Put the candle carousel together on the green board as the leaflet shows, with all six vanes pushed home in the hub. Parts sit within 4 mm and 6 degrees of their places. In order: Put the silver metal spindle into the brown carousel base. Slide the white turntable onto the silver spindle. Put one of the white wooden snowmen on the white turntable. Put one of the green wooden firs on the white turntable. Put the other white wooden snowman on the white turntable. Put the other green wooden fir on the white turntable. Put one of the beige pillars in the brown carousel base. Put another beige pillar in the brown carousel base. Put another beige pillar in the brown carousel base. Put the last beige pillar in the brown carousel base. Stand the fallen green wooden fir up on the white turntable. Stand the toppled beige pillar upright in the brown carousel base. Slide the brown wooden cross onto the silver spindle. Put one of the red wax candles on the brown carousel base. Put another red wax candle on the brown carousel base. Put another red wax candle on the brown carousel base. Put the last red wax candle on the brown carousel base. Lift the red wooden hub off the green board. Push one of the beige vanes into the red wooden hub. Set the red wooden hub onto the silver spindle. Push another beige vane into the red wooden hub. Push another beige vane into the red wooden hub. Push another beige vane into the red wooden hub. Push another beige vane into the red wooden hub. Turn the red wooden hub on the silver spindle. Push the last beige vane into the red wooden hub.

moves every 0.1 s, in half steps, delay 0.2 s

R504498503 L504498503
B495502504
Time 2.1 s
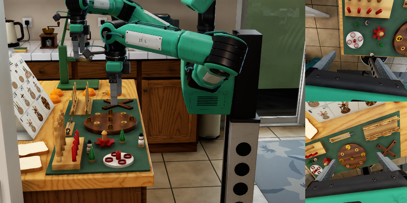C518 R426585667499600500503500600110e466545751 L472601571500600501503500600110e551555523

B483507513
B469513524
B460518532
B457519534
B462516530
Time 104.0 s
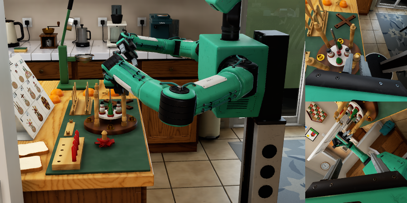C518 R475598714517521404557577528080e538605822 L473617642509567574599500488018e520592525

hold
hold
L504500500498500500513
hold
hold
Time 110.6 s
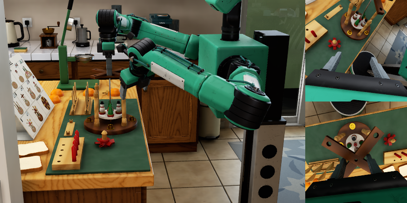C518 R458600652500600499511499401055e474564742 L485602593483577561582477552080e565586505

hold
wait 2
R502500504
R502504504
R502508504
R502510504502500502500
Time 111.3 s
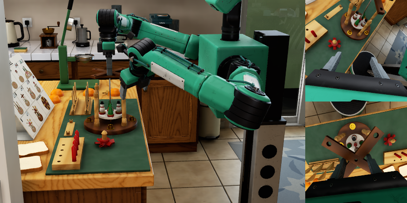C518 R458600652500600499511499401055e474564743 L485602593483577561582477552080e565586505

R504510504
R504510504
R502510504
R502508504
R502508502
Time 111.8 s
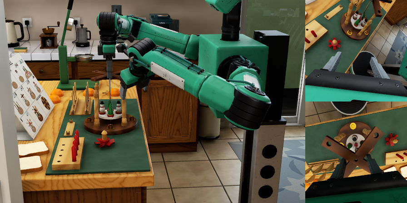C518 R458603653499600500511500401055e474566743 L485602593483577561582477552080e565586505

R502510502
R504510502
R504510502
R502510502
R502510502
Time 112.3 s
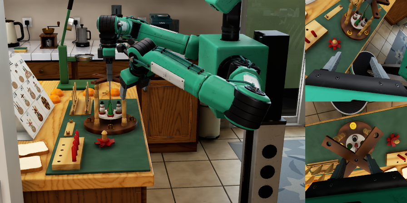C518 R458606653499600500511500401055e474567744 L485602593483577561582477552080e565586505

R502508502
R504508504
R504508504
R502510502
R502510502
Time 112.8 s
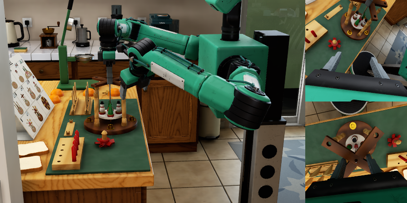C518 R458609653499600500511500401055e473569744 L485602593483577561582477552080e565586505

R502510502
R502510502
R502510502
R502508502
R504508502
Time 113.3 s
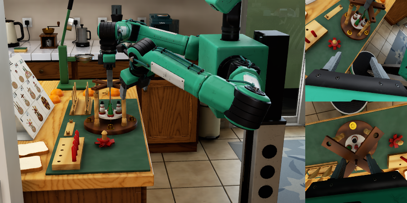C518 R458612653499600500511500401055e473571744 L485602593483577561582477552080e565586505

R504510502
R502510504
R502506504
hold
hold
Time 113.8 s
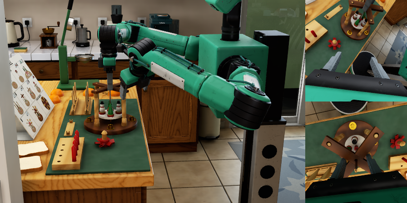C518 R458615653499600500511500401055e473572745 L485602593483577561582477552080e565586505

R502500502500502500513
hold
R502498502500500500500
hold
R502488502 L498502502500502500460
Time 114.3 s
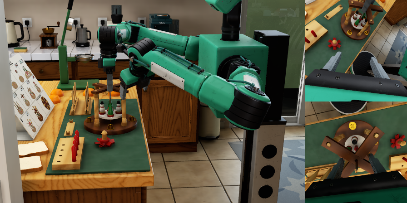C518 R458616653500600500510500401068e473573745 L485602593483577561582477552080e565586505

R502450502 L476516498498504502460
R505418509500500500512 L448532493493506505460
R513430533496508500500 L421550490491510509473
R522458564492516497500 L401562488489512511500
R531480595488526495500 L391566489487514511500e417508526
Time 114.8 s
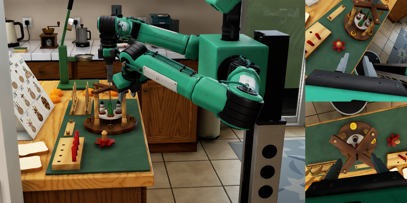C518 R459604654499600500510500400081e474568744 L477607592484578560585480549030e560586506

R537490614485532492500 L389568489487514513500e419504530
R536498622483538490500e555522636 L391566487487512513500
R532502622483540490500 L397562484487512513500
R528506621483538492500 L419552486491510511500
R526508623485536492500 L441538490493506507500
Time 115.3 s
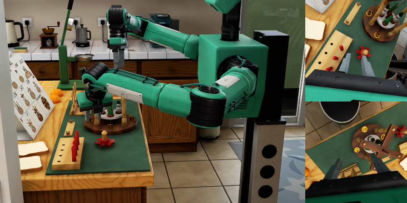C518 R467601682503599486481487403080e484569774 L446626588483583553592494539030e539589513

R524508623487532491500 L470516495495502506500
R523506617489528493500
R521506596492522495500
R516504566494516495500
R505502531
